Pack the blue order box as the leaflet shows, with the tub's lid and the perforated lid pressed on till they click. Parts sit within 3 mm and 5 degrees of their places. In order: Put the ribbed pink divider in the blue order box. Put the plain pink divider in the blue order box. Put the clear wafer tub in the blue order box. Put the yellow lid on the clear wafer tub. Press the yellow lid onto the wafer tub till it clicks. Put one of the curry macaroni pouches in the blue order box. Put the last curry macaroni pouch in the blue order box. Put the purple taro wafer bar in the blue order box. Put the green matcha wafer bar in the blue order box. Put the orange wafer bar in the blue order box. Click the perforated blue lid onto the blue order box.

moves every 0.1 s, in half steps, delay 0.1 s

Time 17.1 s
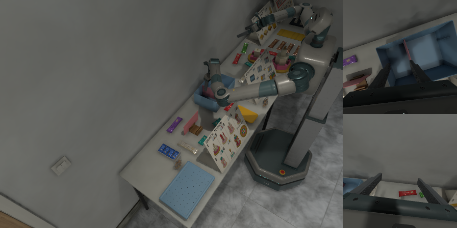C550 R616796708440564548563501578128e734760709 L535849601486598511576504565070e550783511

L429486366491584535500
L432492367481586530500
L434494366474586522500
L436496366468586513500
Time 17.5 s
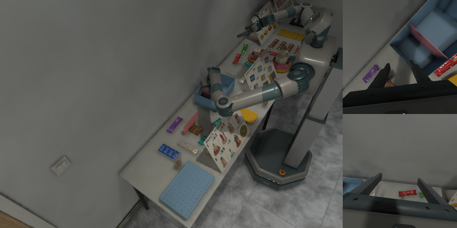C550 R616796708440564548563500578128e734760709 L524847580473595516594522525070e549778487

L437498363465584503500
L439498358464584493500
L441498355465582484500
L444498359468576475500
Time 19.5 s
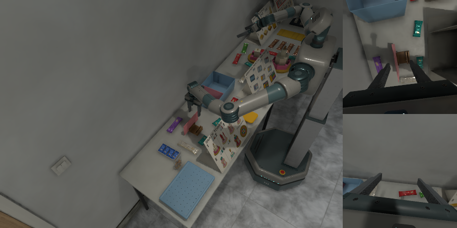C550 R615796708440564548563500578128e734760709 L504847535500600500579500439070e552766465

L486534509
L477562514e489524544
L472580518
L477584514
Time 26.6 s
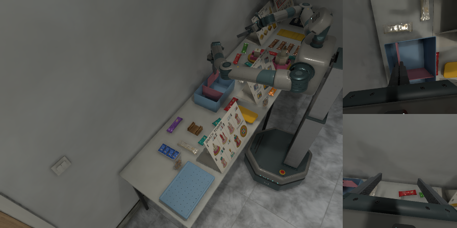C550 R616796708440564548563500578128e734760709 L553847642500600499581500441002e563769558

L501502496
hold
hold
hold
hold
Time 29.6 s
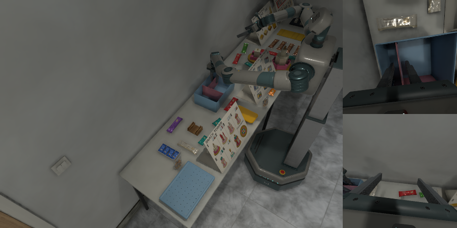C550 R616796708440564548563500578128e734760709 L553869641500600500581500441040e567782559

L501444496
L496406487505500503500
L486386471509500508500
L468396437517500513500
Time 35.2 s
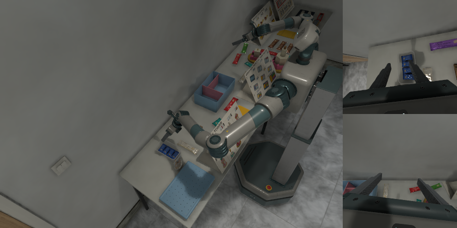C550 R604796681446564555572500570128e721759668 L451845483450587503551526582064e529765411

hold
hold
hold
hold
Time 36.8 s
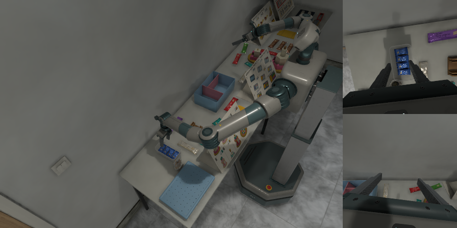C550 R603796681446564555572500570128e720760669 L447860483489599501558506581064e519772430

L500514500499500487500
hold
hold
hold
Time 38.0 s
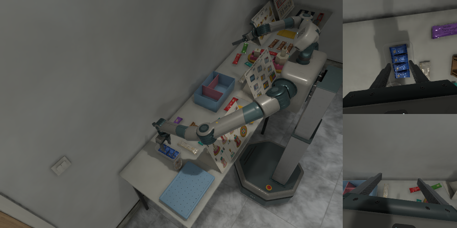C550 R603796681446564555572500570128e721760669 L448876482500600500558500581064e518779440

L504546500
L504528498
hold
L502504499
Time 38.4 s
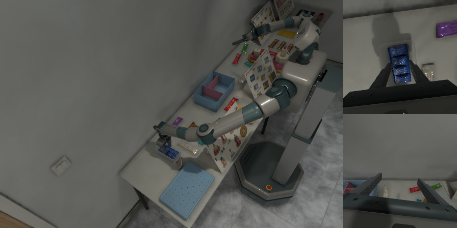C550 R603796681446564555572500570128e721760669 L449883482500600500558500581064e518784443

hold
hold
hold
L502498499500500500520
hold
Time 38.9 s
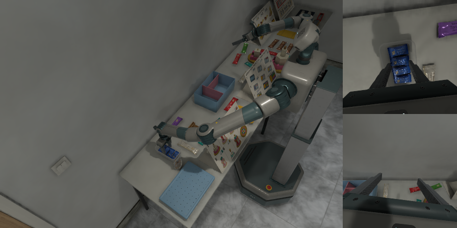C550 R603796681446564555572500570128e721760669 L449884482500600500558500581064e518784443

hold
hold
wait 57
L502476499
L505452502500502500500
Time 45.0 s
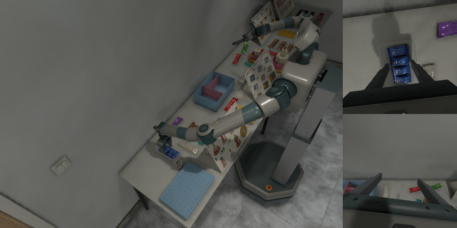C550 R603796681446564555572500570128e721760669 L449884482500600500558500581078e518784443

L515424517500512500500
L533412537500524500500
L557412570500544500500
L579420598500560500500
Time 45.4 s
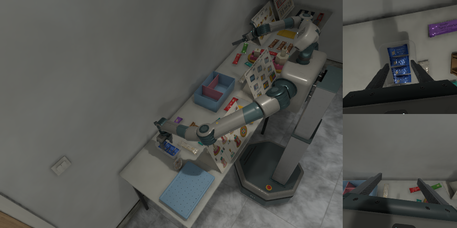C550 R603795681446564555572500570128e721760669 L451874485499600500564500577078e518780439

L593432618500576500500
L600444628499586498500e487480524
L600452628499594498500
L601458625499596498500
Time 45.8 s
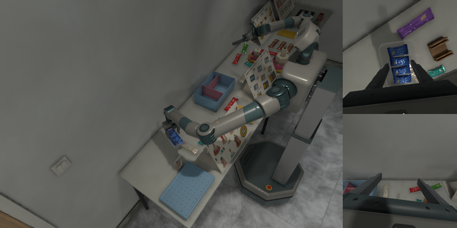C550 R603796681446564555572500570128e721760669 L464863503499600500589501546078e517775438

L596462620499598498500
L594466615499598498500
L588466611501598497500
L587468610501598497500
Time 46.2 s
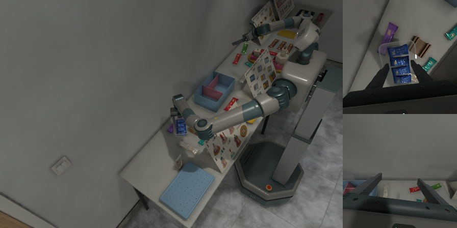C550 R603796681446564555572500570128e721760669 L479858521499600500600501495078e515774444

L585468606501598497500
L584468604499598498500
L584468604500598500500
L582468605500598500500e488490592
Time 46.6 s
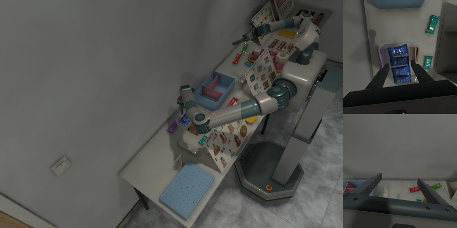C550 R603796681446564555572500570128e721760669 L492853538500600500584500445078e513773454

L582468605500598500500e490486595
L585468606500598500500
L586466608500596500500
L589466610500596500500
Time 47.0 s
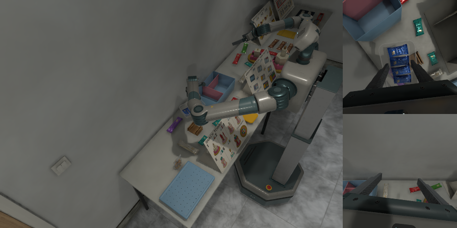C550 R603796681446564555572500570128e721760669 L505849555499600500545500411078e511771468

L592466616499596498500
L595466621499598498500
L600468628500596500500
L603476630500592500500
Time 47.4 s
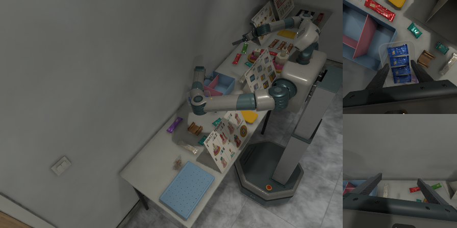C550 R603796681446564555572500570128e721760669 L519844573500600500494500400078e511770486

L601494625502582499500
L591514614502570499500
L569534585502554499500
L545544554502538499500
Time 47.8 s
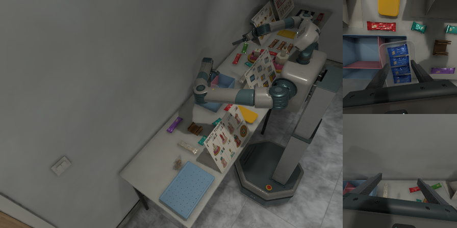C550 R603796681446564555572500570128e721760669 L534843593500600499452500412078e516769507

L523536525
L511522508501510502500
hold
hold
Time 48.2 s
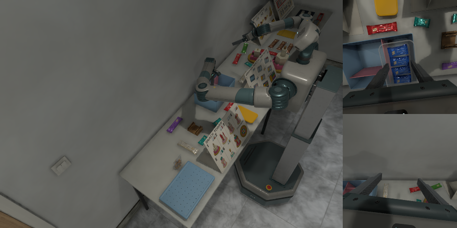C550 R603796681446564555572500570128e720760669 L538849598500600500441500419078e520772514

hold
hold
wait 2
L497496495
L497496495
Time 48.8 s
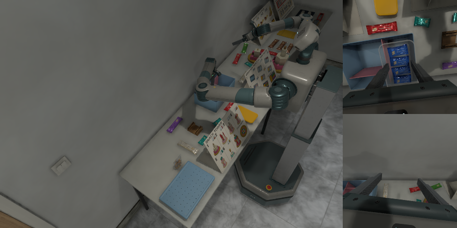C550 R603796681446564555572500570128e721760669 L538849598500600500441500419078e520772515

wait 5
L500498496
hold
hold
hold
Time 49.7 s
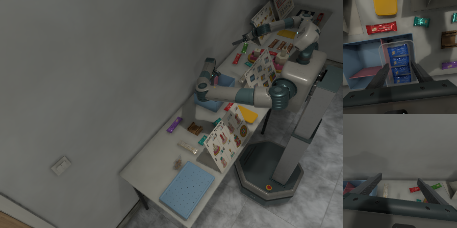C550 R603796681446564555572500570128e721760669 L537849597500600500441500419078e520772514

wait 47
L499522498
L500548500501500497500
L502582499
L501602497
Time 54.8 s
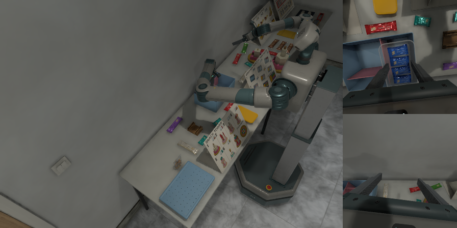C550 R603796681446564555572500570128e721760669 L537853598500600500441500419078e521774515

L501614497
L500616496501500502500
L503604496
L501588497
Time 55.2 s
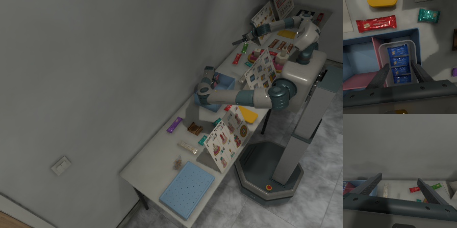C550 R603796681446564555572500570128e721760669 L537870598501600500441500419078e524783515

L501568497
L501550497
L501530497
L501514497
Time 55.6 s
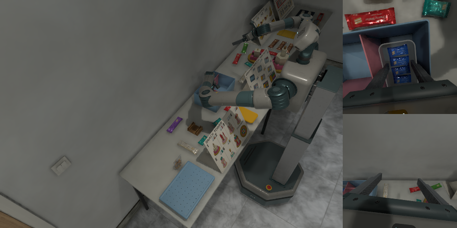C550 R603796681446564555572500570128e721760669 L538882598500600500441500419078e527789516

hold
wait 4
L500500500
hold
hold
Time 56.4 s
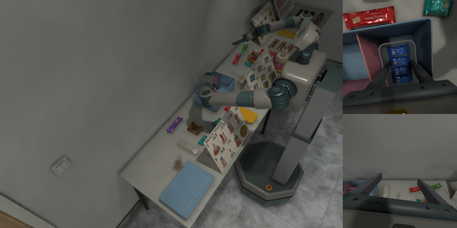C550 R603796681446564555572500570128e721760669 L538883598500600500441500419078e527790516

hold
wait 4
L501500497500500500482
hold
hold
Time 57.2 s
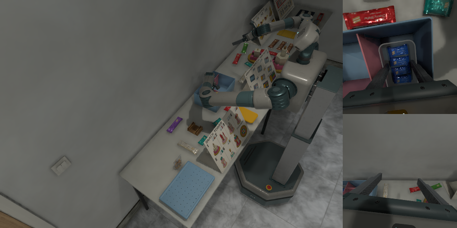C550 R603796681446564555572500570128e721760669 L538883598500600500441500419064e527790517

hold
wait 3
L501484497
L501464497
L501436497
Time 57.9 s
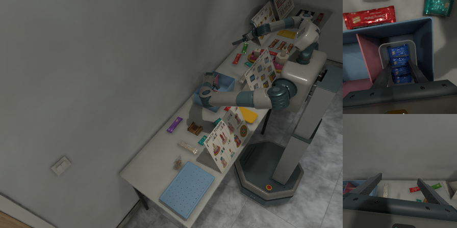C550 R603796681446564555572500570128e721760669 L538883598500600500441500419060e527790517

L501412497
L501394497
L501386497
L500394496
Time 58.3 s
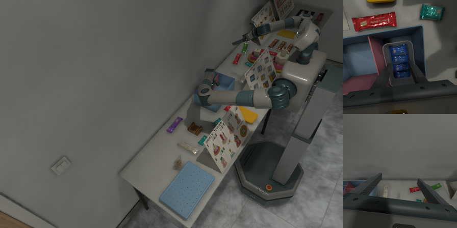C550 R603796681446564555572500570128e721760669 L538872598500600500441500419060e524784516

L501412497
L501436497
hold
hold
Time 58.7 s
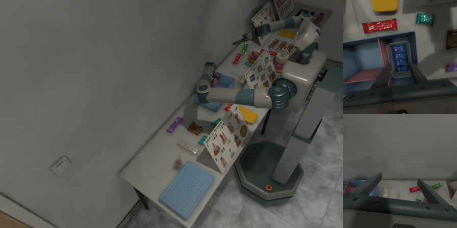C550 R603796681446564555572500570128e721760669 L538857598500600500441500419060e521776515

L500494496
hold
hold
R498496492 L499494498501498502500
R485498478 L495476498506488504500
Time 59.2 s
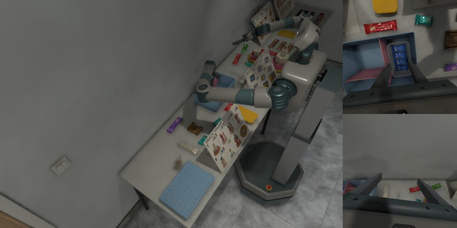C550 R603796681446564555572500570128e721760669 L538855598500600500441500419060e521775515

R469498457500498500500 L487452495511476510500
R442500428499498498500 L470424488520456515500
R421502402499496498500e369528522 L452408478527440520500
R405502381498494496500e334532518 L433406470534426521500
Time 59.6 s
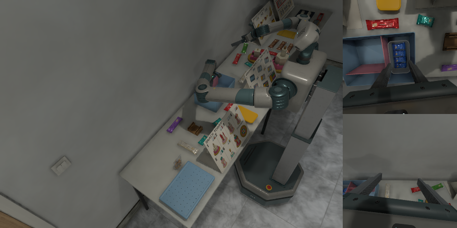C550 R600796677446564554571501570128e715761670 L536850598496600504450502414060e519773512

R396502368498494496500e318526512 L420412462538418520500
R394502360498492496500 L412424459541414516500
R394502355498492496500 L412434458542412514500
R402504352498492496500e304518473 L413442455545412512500
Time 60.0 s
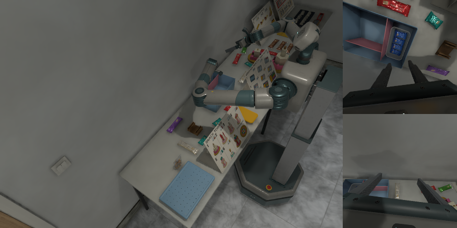C550 R584797658445566552569500572128e688766673 L525836593480596518488516402060e514768499

R408504347496492497500e308486462 L414448454548412508500
R418504340496490495500e316440456 L417450451549412506500
R426502334496490495500e321400447 L420452447552412502500
R438502330497490495500 L426452442553414500500
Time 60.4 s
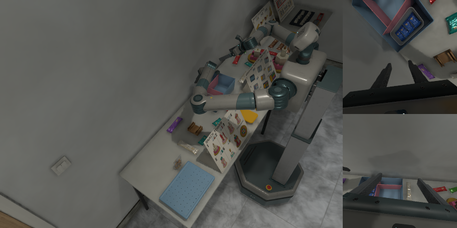C550 R569798635444568548566500575128e658765668 L511828586465589528531539414060e511769486

R449504330497490495500e334362419 L432454439556416498500
R460504326497490495500e341362402 L438452434558418497500
R469502327496490495500e351354384 L443452430561420493500
R482504325496490495500e363378368 L449452424562422491500
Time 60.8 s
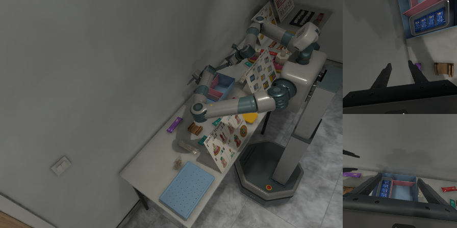C550 R559798609443569545561500579128e631747656 L500821577451581533564559451060e511773473

R486504325496490495500e373398356 L454452420565424487500
R488506324496490495500e383420345 L458452416566426485500
R489504326496492495500e395434342 L463452411568426484500
R490504332496492497500e408460347 L467450407567428482500
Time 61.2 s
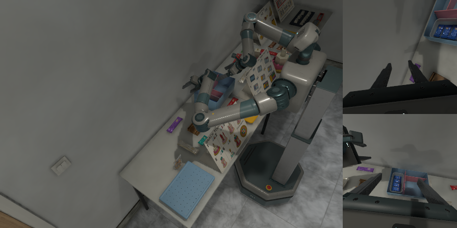C550 R556799582443571541558500582128e609729634 L492814565441572537578562502060e513778459

R492504347496494497500e424480361 L473450400568430479500
R496504374e441500389 L477448394569432477500
R497502404499496498500 L480448388569434472500
R501500440 L484448382563438470500
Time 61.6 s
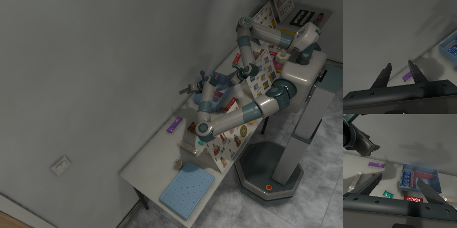C550 R554800557443573538555500584128e596724611 L486806550435565538574543552060e517780443

R501498469 L486448381559442470500
L489454392547454473500
L493462415535466479500
L497476446520480486500
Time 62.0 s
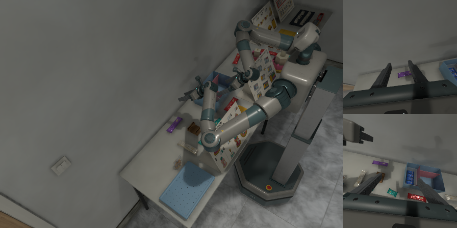C550 R553800549443573537554499584128e592724605 L483799532433563538557510582060e523776424

L500486471
hold
hold
hold
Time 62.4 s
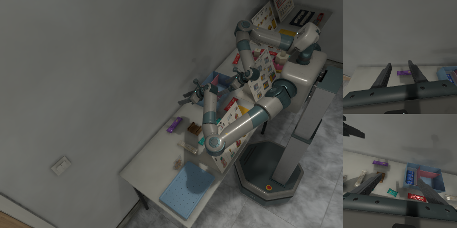C550 R553800549443573537554499584128e592725605 L483796525433564538550500587060e526773417

hold
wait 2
R505498502 L505496502
hold
L506496504
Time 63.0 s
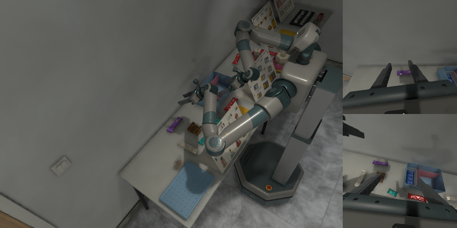C550 R553800549443573537554499584128e592725605 L483796525433564538549500587060e526773417

hold
hold
hold
hold
B493497498
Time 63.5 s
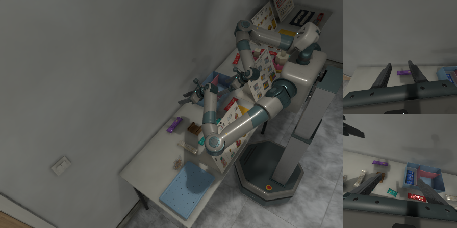C550 R554800550443573537554499584128e592725605 L483796525433564538549500587060e526773418

B482492493
B469486488
B457481484
B448477481
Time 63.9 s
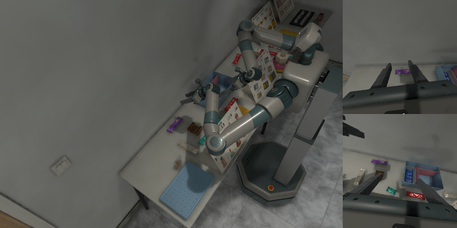C550 R560801550444573538555499583128e601724604 L489797527434565539551500586060e531773418

B442475479
B440475478
B442476478
L497502499 B447477479
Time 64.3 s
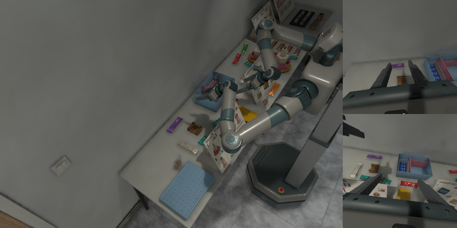C550 R588800549445573541560500580128e631724602 L516795530436564543556500583060e550773420

B454480483
B464484487
B477490491
B490495496
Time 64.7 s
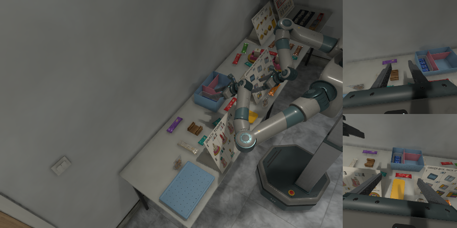C550 R611800548448573544564500577128e656725598 L538796532438564546560500580060e566773420

hold
hold
hold
hold
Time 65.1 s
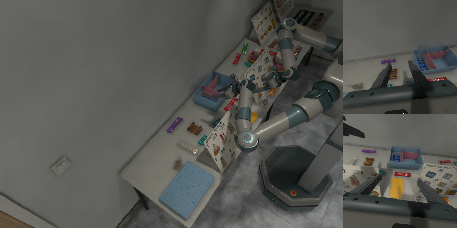C550 R612801548448573544565499576128e659725598 L539797533439564546560500580060e569773421

hold
hold
hold
hold
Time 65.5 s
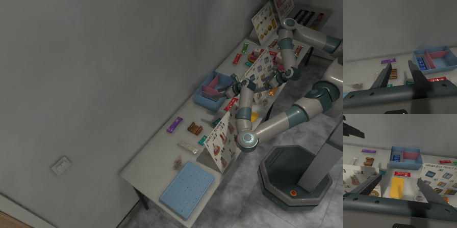C550 R614800548448573544564500576128e659724597 L540796533439564547561500580060e569773420

hold
hold
hold
R506518498
